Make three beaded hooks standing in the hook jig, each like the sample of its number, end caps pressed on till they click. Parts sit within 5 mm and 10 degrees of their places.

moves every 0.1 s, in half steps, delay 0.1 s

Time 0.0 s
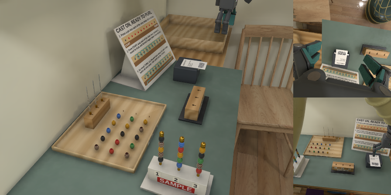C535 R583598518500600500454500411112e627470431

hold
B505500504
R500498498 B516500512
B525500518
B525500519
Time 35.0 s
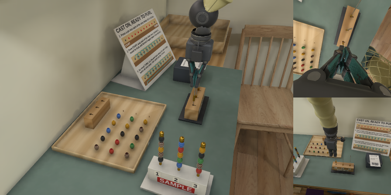C535 R544618445500600500595500468002e613465424

R500508500
R500508498
R500510498
R500510500
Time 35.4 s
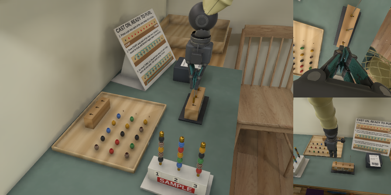C535 R544621445500600500595500468002e612466425

R500510500
R502510500
R502510498
R500510498
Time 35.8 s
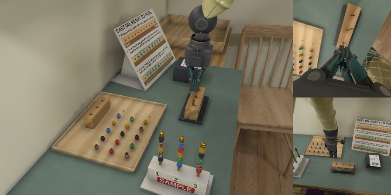C535 R544623445500600500595500468002e610467425

R500510500
R500510500
R500508500
R500508500
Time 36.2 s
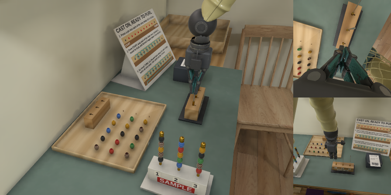C535 R544625445500600500595500468002e609468426

R500510498
R500510498
R500500500
hold
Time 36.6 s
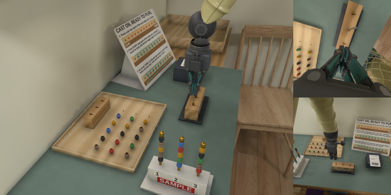C535 R543627445500600500595500468002e607469426

hold
hold
hold
hold
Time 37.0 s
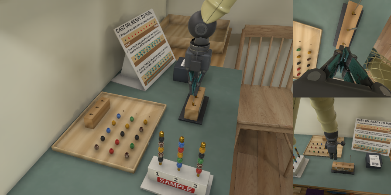C535 R544627445500600500595500468002e608469426

R500500498500500500512
hold
hold
hold
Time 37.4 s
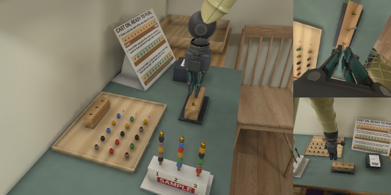C535 R543627445500600500595500468018e608469426

hold
hold
R502476500
R502450500
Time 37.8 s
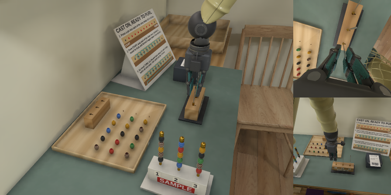C535 R543627445500600500595500468018e608469426

R500418498
R495396495
R483394489
R471408482
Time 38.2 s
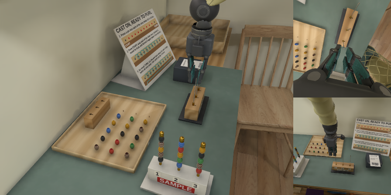C535 R543610444500600500595500468018e619462422

R455444471e498488466
R436482463500500500508e462504469
R422524452
R412554446
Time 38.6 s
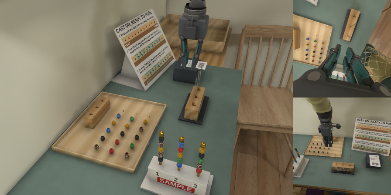C535 R534597438500600500595500468020e620459416

R410576446
R414586447
R417592449
R419594450
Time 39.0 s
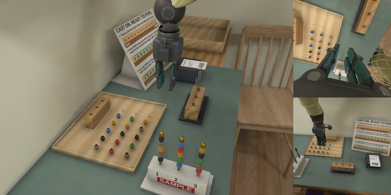C535 R515612427501600500595499468026e598469412

R424590452
R428584455e413566470
R443574464e430558473
R457562473e449550485
